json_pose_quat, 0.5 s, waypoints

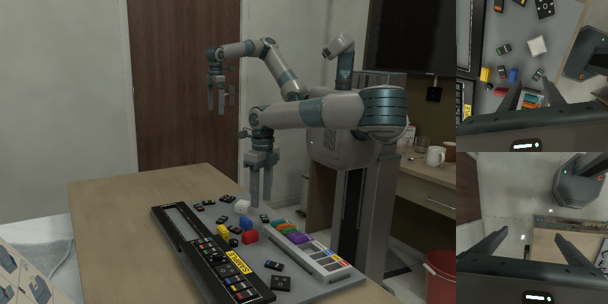R 383 -502 255, 0 0 -100, 0 100 0, 128. L 514 200 92, 0 0 -100, -89 -45 0, 56. Base. Camera 1018 1086 545, -39 -88 -28, -92 40 1
{"right": {"position": [0.383, -0.502, 0.255], "rotation": [0.001, 0.000, -1.000, 0.000], "gripper": 0.128}, "left": {"position": [0.514, 0.200, 0.092], "rotation": [0.001, -0.853, 0.522, 0.003], "gripper": 0.056}, "base": [0.000, 0.000, 0.000]}

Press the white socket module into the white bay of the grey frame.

{"right": {"rotation": [0.000, 0.000, -1.000, -0.001]}, "left": {"position": [0.528, 0.108, 0.068], "rotation": [-0.001, -0.906, 0.424, 0.000]}}
